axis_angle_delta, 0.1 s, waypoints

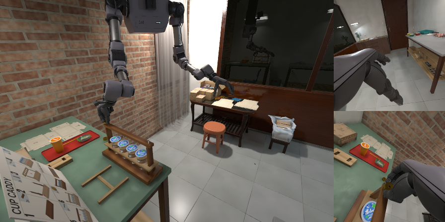R 391 -416 1009, -1 -2 -100, -94 -35 2, 21, tips 15 29 124, 22 64 125, 5 66 125, -12 43 56, -28 40 50. L 458 353 1050, 44 -22 -87, -75 -62 -23, 96, tips 15 12 123, 26 -105 124, 5 -106 125, -16 -106 122, -40 -102 103. Base. Camera 1192 -435 1380, -82 40 -40, 45 89 -3

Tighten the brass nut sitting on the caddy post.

right position: 0.0 0.1 0.0; rotation: 0.25 0.64 0.73 0.5; gripper: 0.7; thumb: 0.2 1.6 -0.5; index: -0.1 -0.8 -0.2; middle: 0.0 -1.0 -0.4; ring: 0.0 0.0 0.0; little: 0.0 0.0 0.0
left position: 0.0 0.0 -0.1
base: 0.0 0.0 0.0
